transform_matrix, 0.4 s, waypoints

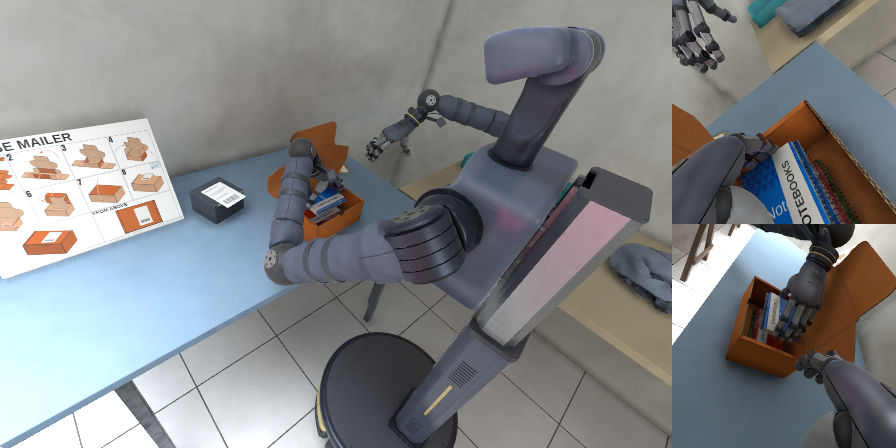R 433 -297 172, -1 0 -100, 36 93 0, 96, tips 15 -32 111, 21 125 112, 4 126 113, -13 126 109, -30 122 88. L 480 -27 88, 0 0 -100, 5 100 0, 96, tips 15 24 117, 21 -115 119, 4 -115 121, -12 -114 118, -28 -106 101. Base. Camera -30 614 703, 43 -62 -65, -73 -67 15
right matrix: -0.932 0.361 -0.006 0.433 0.361 0.932 0.001 -0.297 0.006 -0.002 -1.000 0.172; gripper: 0.096; thumb: 0.015 -0.032 0.111; index: 0.021 0.125 0.112; middle: 0.004 0.126 0.113; ring: -0.013 0.126 0.109; little: -0.030 0.122 0.088
left matrix: -0.999 0.048 0.001 0.480 0.048 0.999 0.004 -0.027 -0.001 0.004 -1.000 0.088; gripper: 0.096; thumb: 0.015 0.024 0.117; index: 0.021 -0.115 0.119; middle: 0.004 -0.115 0.121; ring: -0.012 -0.114 0.118; little: -0.028 -0.106 0.101
base: 0.000 0.000 0.000

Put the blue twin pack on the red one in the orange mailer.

right matrix: -0.933 0.360 -0.006 0.433 0.360 0.933 -0.002 -0.297 0.005 -0.004 -1.000 0.173; thumb: 0.014 -0.032 0.111; index: 0.021 0.125 0.111; middle: 0.004 0.126 0.112; ring: -0.012 0.126 0.109
left matrix: -0.999 0.047 0.003 0.480 0.047 0.999 0.003 -0.027 -0.003 0.003 -1.000 0.044; thumb: 0.012 0.009 0.121; index: 0.021 -0.103 0.123; middle: 0.004 -0.107 0.122; ring: -0.012 -0.107 0.120; little: -0.028 -0.107 0.100
base: -0.001 0.000 0.000
